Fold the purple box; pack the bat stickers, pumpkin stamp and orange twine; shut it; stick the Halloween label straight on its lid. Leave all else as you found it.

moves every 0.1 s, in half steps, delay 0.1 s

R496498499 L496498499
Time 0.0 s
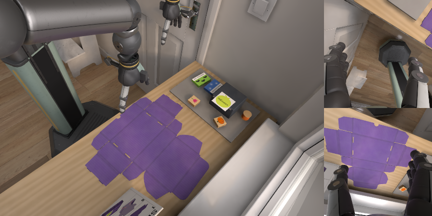C555 R483647366500600499541501591126t500425645i523574647m500574647r477574647e440543317 L520650461500600500459500409126t500576645i523426647m500426647r477426647e498548524

B499499495
B496497483
B493495467
B490493452
B487492441
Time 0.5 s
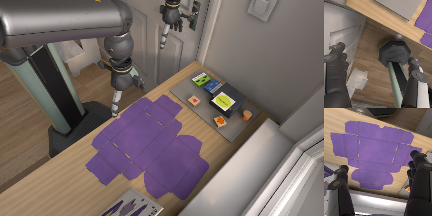C555 R475647359500600499547501588126t500425645i523574647m500574647r477574647e431543314 L519650451500600499453499412126t500576645i523426647m500426647r477426647e500548518

B485491434
B485490431
B486491434
B487492441
B490493452
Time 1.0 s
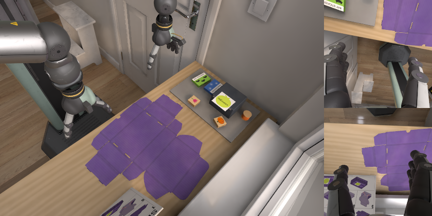C555 R444647338500600499567501574126t500425645i523574647m500574647r477574647e392543304 L509650416500600500433500426126t500576645i523426647m500426647r477426647e508548486

L501500503 B493495465
B496498483
hold
hold
hold
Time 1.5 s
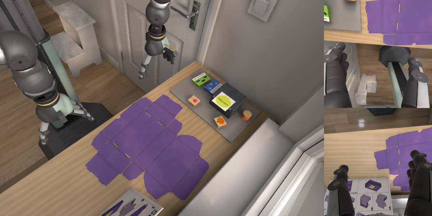C555 R433647332500600499574501568126t500425645i523574647m500574647r477574647e374543304 L504650404500600500427500432126t500576645i523426647m500426647r477426647e509548471

hold
hold
hold
hold
hold
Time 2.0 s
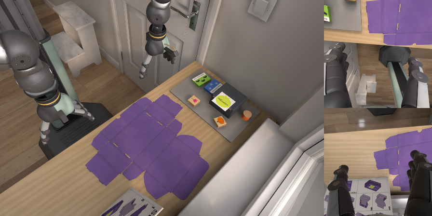C555 R433647332500600499574501568126t500425645i523574647m500574647r477574647e374543304 L504650405500600500427500432126t500576645i523426647m500426647r477426647e509548472

Re500506500 Le501508498
R497498501 L497496501
R496496501e498510499 Le501514503
Re496512499 Le501518498
Re496516499 Le500522500
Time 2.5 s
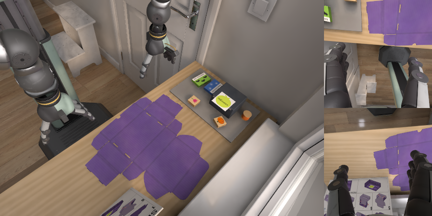C555 R433647332499600499574501568126t500425645i523574647m500574647r477574647e374544303 L504650405500600500427500432126t500576645i523426647m500426647r477426647e509549473

Re498514499 Le502520501
Re498516499 L498498499e502524501
Re497516501 Le500522500
Re497516501 Le500522500
Re496518501 Le500526500
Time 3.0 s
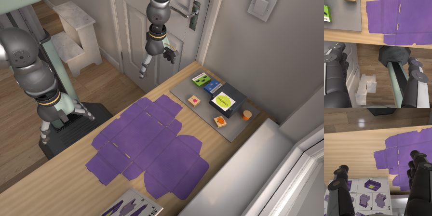C555 R433647333500600499574501568126t500425645i523574647m500574647r477574647e372548303 L504650405500600500427500432126t500576645i523426647m500426647r477426647e508555474

Re496518501 Le500526500
Re497518501 Le501524498
Re499516502 Le499520497
Re497516503 Le499518496
Re497518503 L497500501e499516496
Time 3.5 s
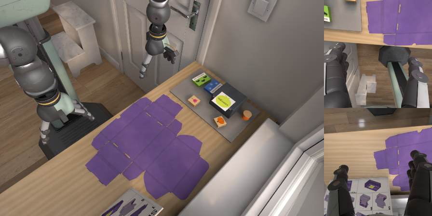C555 R433647333500600499574501568126t500425645i523574647m500574647r477574647e371553303 L504650405500600500427500432126t500576645i523426647m500426647r477426647e508562476

Re497520503 Le499512496
Re497518503 Le497508495
R496500501e499516504 Le497508495
Re499512504 Le497506495
R498500499
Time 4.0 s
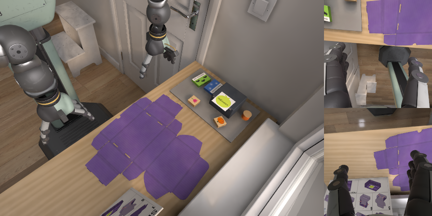C555 R433647333500600499574501568126t500425645i523574647m500574647r477574647e369557304 L504650405500600500427500432126t500576645i523426647m500426647r477426647e507565476

L498500499
hold
hold
hold
hold
R508516490502468501500e510484509 L506512494503470497500e500482479
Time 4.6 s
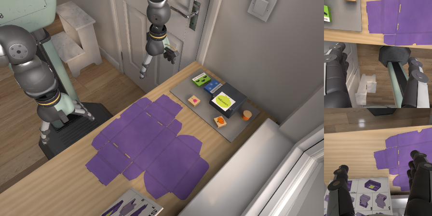C555 R433647332500600499574501568126t500425645i523574647m500574647r477574647e369558304 L504650405500600500427500432126t500576645i523426647m500426647r477426647e507565476

R519532479504438499500e519468519 L517526487504438495500e497466457
R528536471504426499500e524480518 L523532480504426493500e500468449
R526536471505426497500e525500512 L523532482504426493500
R526536473505426497500e523520506 L520530483504426493500
R525536475505426497500 L520530483504426493500
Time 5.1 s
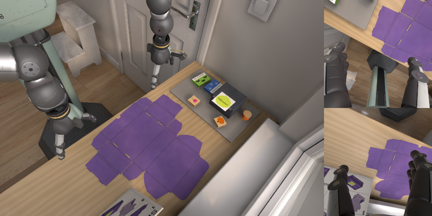C555 R439655327499600502532498595126t500425645i523574647m500574647r477574647e373554307 L509656401503600504469505405126t500576645i523426647m500426647r477426647e507560467

R524534476504428499500 L523530482504428493500
R525534475504426499500 L522532484504426493500e500502449
R528536473505424497500 L522532484504426493500e497502444
R526536473505426497500 L523530482504426493500
R525536475503426499500 L521532482504426493500
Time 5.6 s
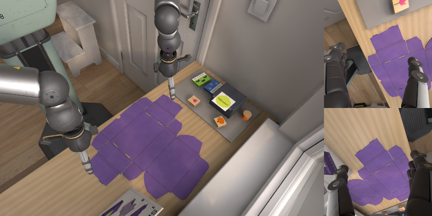C555 R446665320496600506463493593126t500425645i523574647m500574647r477574647e382558311 L516665397503599511538509408126t500576645i523426647m500426647r477426647e508563455

R524532476503432499500e541526524 L520528483504432493500
R513518487503458499500e523524512 L511516491504460495500
R501506496 L501504498501486498500
L496496501
hold
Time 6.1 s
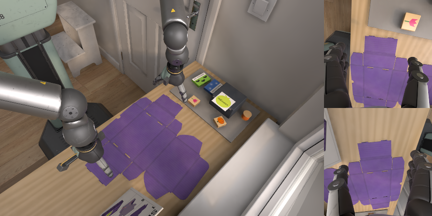C555 R452672315493600506425491565126t500425645i523574647m500574647r477574647e390562315 L521672393501599516576510436126t500576645i523426647m500426647r477426647e507568447

hold
hold
hold
R496498501 L496496501
hold
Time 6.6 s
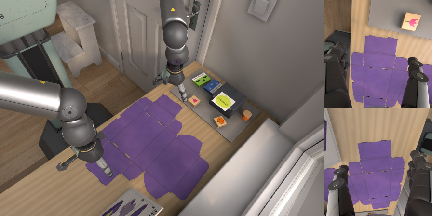C555 R452671315493600506425491566126t500425645i523574647m500574647r477574647e390563315 L521672393501599515576509435126t500576645i523426647m500426647r477426647e507568447

R496498501
hold
L498498499
R498520499 L500520500
R501558498e513554500 L504558501
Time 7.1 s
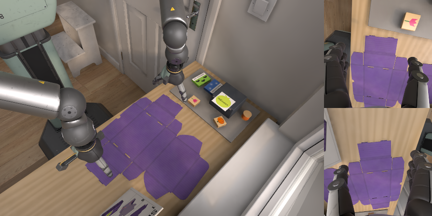C555 R451672315493600506425491566126t500425645i523574647m500574647r477574647e390562315 L520672393501599515576509435126t500576645i523426647m500426647r477426647e507568447

R503586497501500498500e516576501 L508586501
R504594495e520578509 L513592500499502497500
R501576496e517564512 L508576501
R498554499e510558509 L501554504
R497532501e506538508 L499532504
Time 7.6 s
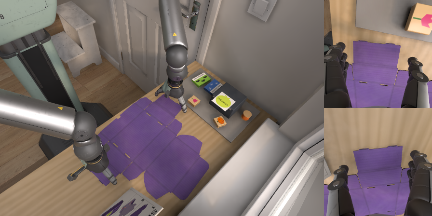C555 R453693314493600506425491566126t500425645i523574647m500574647r477574647e393579317 L523693393501599515575509435126t500576645i523426647m500426647r477426647e507579442

R496526501e505528510 L497524501
R496518501 L496516501
L498506499
hold
R498500499500500500500
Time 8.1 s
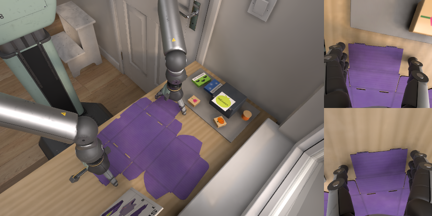C555 R452698314494600506425492566126t500424645i523574647m500574647r477574647e394585317 L523698394502599514575508435126t500576645i523426647m500426647r477426647e507582441

hold
R489500509 L489502507
R473502525500502500500 L476502522
R461502536 L466500533501502503500
R458500539502502501500t500502501 L463500536t500497501
R457500541501504503500 L465500535502504501500t500496502
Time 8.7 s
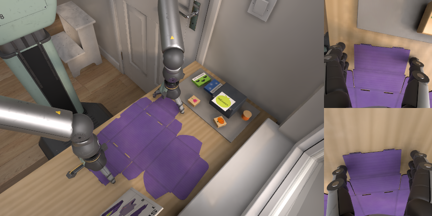C555 R448698318495600505425493566126t500422644i523574647m500574647r477574647e390584314 L520698397503599514575507434126t500578644i523426647m500426647r477426647e508582446

R460502538501504503500t500503502 L469500530502506501500
R462502534502504501500t500504502 L472500527503504503500t500495502e501512521
R460502533502504501500t500505502 L473500525503504503500t500495502
R458500533501506503500t500506502 L473500519501508503500t500495502
R456500532501508503500t500506502 L471500512502510501500t500494502
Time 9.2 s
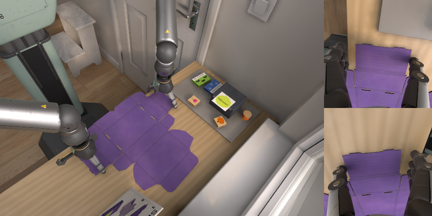C555 R439698328495600505428493569126t500422644i523574647m500574647r477574647e383583309 L513698404503599514573507432126t500578644i523426647m500426647r477426647e509583453

R455502529501510503500 L473500504502512501500t500494503
R453502527502510501500 L475500498503514503500
R455502523504510501500 L477500493503514503500
R458502520503510503500 L478502489501514503500
R461502517501510503500 L484502491501512503500
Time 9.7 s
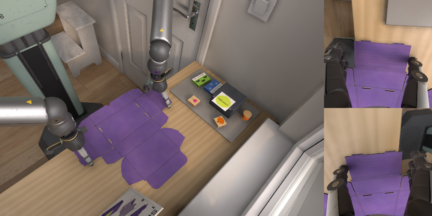C555 R427698335496600506434493575126t500425645i523574647m500574647r477574647e376584305 L507698404505599513565507424126t500576645i523426647m500426647r477426647e509583454

R463502517501510503500e483502493
R470502514501508503500e485498493 L494502500
R483502507 Lt500497501
hold
Rt500503502
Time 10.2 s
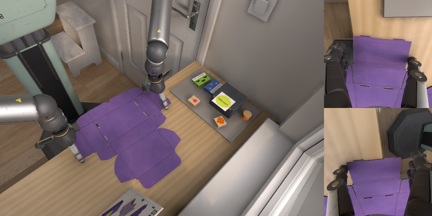C555 R420698339496600506439493579126t500425645i523574647m500574647r477574647e372584303 L505698403506599512561506421126t500575646i523426647m500426647r477426647e509583453

Lt500498500
R504490501 L503490505
R518472504 L515466511
R525460500509500499500t500501500 L498460499t500501500
R522462490518496491500t500498499 L449474475499500502500
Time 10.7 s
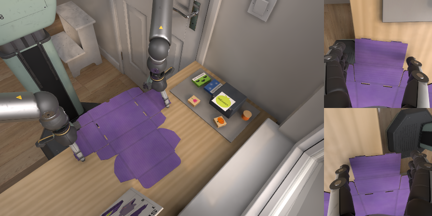C555 R423695339495600507440492579126t500427646i523574647m500574647r477574647e373583303 L508694404505599513561508421126t500573646i523426647m500426647r477426647e509581454

R512470477528490484500 L407488455497500503500t500503499
R505478464538486481500 L390496443494500504500e491510443
R503484459543486478500 L388498443494500504500e488508433
R505486459543486478500 L388500445494500504500
R505486459543486478500 L390500445494500504500
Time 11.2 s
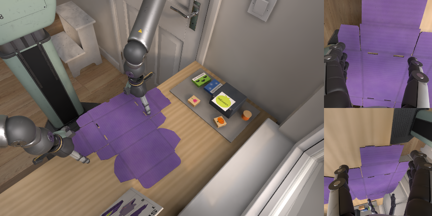C555 R426688332508592538430479568126t500425646i523574647m500574647r477574647e358582298 L482692391502600509561506421126t500576645i523426647m500426647r477426647e507581443

R506484462543486478500 L392500444494500506500
R504488461543486478500 L398504450492502504500
R505490464541486478500 L414510460493502502500
R512498470536488480500 L444518473490500497500
R519514479525492487500 L475528492484500491500
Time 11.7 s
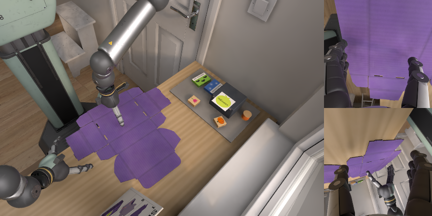C555 R428685322517568571417472547126t500425645i523574647m500574647r477574647e354588297 L455694377499600503560503420126t500576645i523426647m500426647r477426647e500587424

R527530488515496492500 L492532506474500483500e499518504
R533544496 L496526511464500476500e499520508
R527540500 L494518511459500470500e496532505
R511518504 L495512509459500470500e490538499
R502504501 L496508507468500475500t500499501e489536494
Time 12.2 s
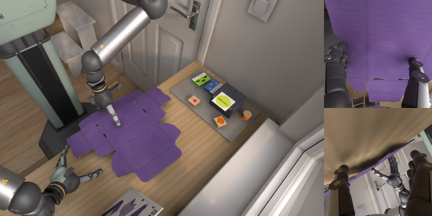C555 R435693319518560578414471542126t500425645i523574647m500574647r477574647e369598304 L453700377519595475557469424126t500577644i523426647m500426647r477426646e499594423

L497506503483500488500e492522499
Lt500498501
R499498502 L502502501t500497501
hold
Lt500497501
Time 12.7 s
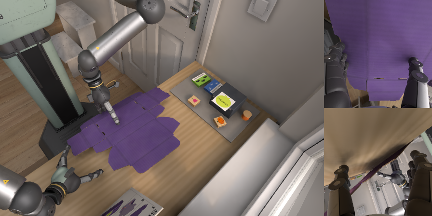C555 R435694319518560578414471542126t500425645i523574647m500574647r477574647e370599304 L453700377526590464554456428126t500577644i523426646m500426646r477426646e497598422

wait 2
R499498504 Lt500496502i500501501
hold
Lm500501501
Lt500496502
Lt500496502i500502500
R504498506
R521498519 Lt500495502m500502500
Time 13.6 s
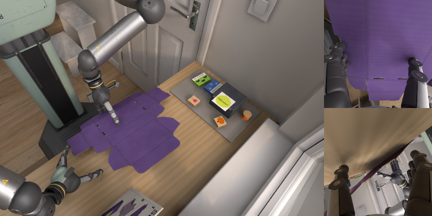C555 R435693319518560578414471542126t500425645i523574647m500574647r477574647e369599304 L453700377527590464554456428126t500576645i523425646m500425647r477426647e497598422

R539498534
R547498543 Li500502501
R549498543
R549500543 Li500503501
R549500543
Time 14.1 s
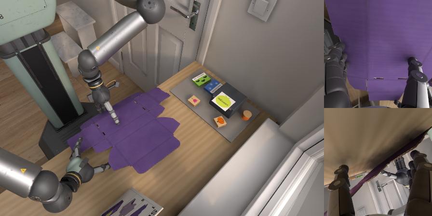C555 R446693328518560578414471542126t500425645i523574647m500574647r477574647e375600307 L453700377526590464554456428126t500576645i523425646m500426646r477426646e497598422

R547498543 Lt500496501
R545498538 L502500501506500502500i500503502
R526500523 L505488497524498516500m500502501
R508498509 L508474494542494533500
Rt500499499 L517458493546484538500
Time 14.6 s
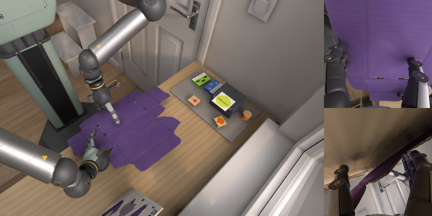C555 R457694337518560578414471542126t500425645i523574647m500574647r477574647e383603313 L454699377519595475558468425126t500574645i523427647m500427647r477426647e498596422

L525448493541472536500i500499500m500499500
L541456490524454524500t500500501i500498499
L554472488509440511500t500503499
L561484486501434503500e510492522
L562486484500432500500e508492520
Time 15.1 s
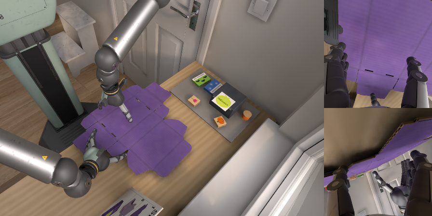C555 R457694337518560578414471542126t500424645i523574647m500574647r477574647e383603313 L464690375500600500587500450126t500574646i523426647m500426647r477426647e502587428

L556492491496432499500e510498526
L549500499492436498500
L542508507489436496500
L535514516482436496500
Rt500500501 L533518521480436496500
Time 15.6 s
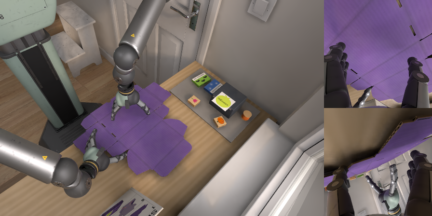C555 R457694337518560578414471542126t500424645i523574647m500574647r477574647e383603313 L478690374503600494599498512126t500575645i523426647m500426647r477426647e505587437

L532518519481436494500
L527518515483444494500
R497498501 L522520511487454496500
Rt500501500 L512522508492472498500
Rt500501500 L503526505
